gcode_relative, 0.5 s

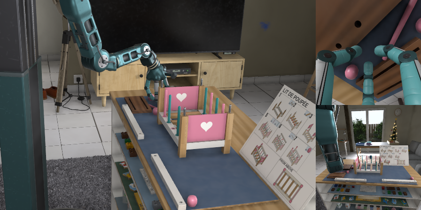R 393 339 44, 7 0 -100, -84 -54 -6, 28, tips 0 -22 152, 19 11 152, -19 11 152. Base. Camera 466 -1671 795, -3 93 -36, 100 5 4

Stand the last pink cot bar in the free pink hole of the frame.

G91 G1 X-1.3 Y-0.3 Z-6.4 A0.0 B3.3 C2.8 S28.2
